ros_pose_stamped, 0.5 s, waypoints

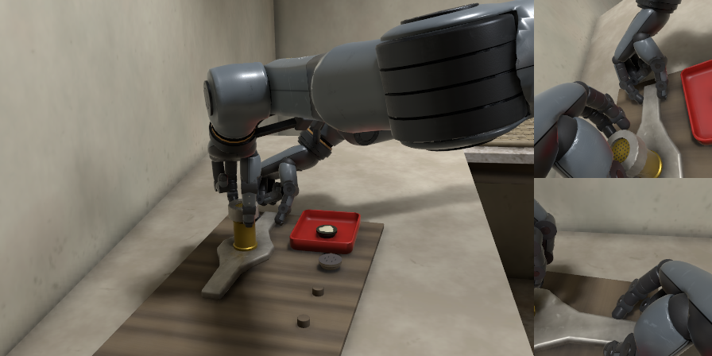R 687 48 824, -9 52 -85, 100 5 -8, 14, tips 17 25 124, 25 65 125, 6 45 63, -14 43 56. L 657 163 889, -1 2 -100, -68 74 2, 57, tips 17 -10 124, 27 -83 125, 6 -83 124, -13 -40 65. Base. Camera 193 833 1230, 50 -80 -34, -85 -52 -4
right_pose: {position: {x: 0.6867, y: 0.0476, z: 0.8242}, orientation: {x: -0.669, y: -0.689, z: -0.161, w: 0.225}}
right_gripper: {position: 0.0138}
right_thumb: {thumb_x: 0.0173, thumb_y: 0.0245, thumb_z: 0.1236}
right_index: {index_x: 0.0251, index_y: 0.0647, index_z: 0.1246}
right_middle: {middle_x: 0.0056, middle_y: 0.0449, middle_z: 0.0630}
right_ring: {ring_x: -0.0136, ring_y: 0.0432, ring_z: 0.0560}
left_pose: {position: {x: 0.6567, y: 0.1628, z: 0.8889}, orientation: {x: 0.362, y: -0.932, z: -0.010, w: 0.003}}
left_gripper: {position: 0.0565}
left_thumb: {thumb_x: 0.0172, thumb_y: -0.0096, thumb_z: 0.1238}
left_index: {index_x: 0.0268, index_y: -0.0827, index_z: 0.1247}
left_middle: {middle_x: 0.0056, middle_y: -0.0826, middle_z: 0.1244}
left_ring: {ring_x: -0.0131, ring_y: -0.0400, ring_z: 0.0648}
base: {forward: 0.0000, left: 0.0000, turn_left: 0.000}

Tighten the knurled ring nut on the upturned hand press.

right_pose: {position: {x: 0.6865, y: 0.0480, z: 0.8223}, orientation: {x: -0.669, y: -0.690, z: -0.161, w: 0.224}}
right_gripper: {position: 0.0000}
right_thumb: {thumb_x: 0.0213, thumb_y: 0.0506, thumb_z: 0.1156}
right_index: {index_x: 0.0231, index_y: 0.0387, index_z: 0.1136}
right_middle: {middle_x: 0.0056, middle_y: 0.0450, middle_z: 0.0628}
right_ring: {ring_x: -0.0135, ring_y: 0.0433, ring_z: 0.0559}
left_pose: {position: {x: 0.6579, y: 0.1622, z: 0.8888}, orientation: {x: 0.736, y: -0.677, z: -0.003, w: 0.002}}
left_gripper: {position: 0.0562}
left_thumb: {thumb_x: 0.0173, thumb_y: -0.0107, thumb_z: 0.1238}
left_index: {index_x: 0.0271, index_y: -0.0829, index_z: 0.1247}
left_middle: {middle_x: 0.0056, middle_y: -0.0828, middle_z: 0.1244}
left_ring: {ring_x: -0.0131, ring_y: -0.0400, ring_z: 0.0668}
base: {forward: -0.0001, left: 0.0000, turn_left: 0.000}
